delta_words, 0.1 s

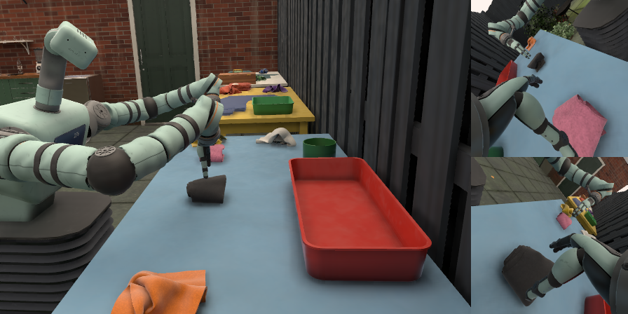R -97 333 1005, 0 100 2, -8 -2 100, 81, tips 12 -10 103, 18 89 104, 3 90 105. L -110 325 1398, 0 100 1, -3 -1 100, 81, tips 13 31 89, 17 -110 90, 3 -111 91. Base. Camera 425, -1 29 96, 100 4 0

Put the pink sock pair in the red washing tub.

R down 4t500500500i500500500m500500500 L down 6 near 1 tipaway 0t500500500i500500500m500501501 B500500500
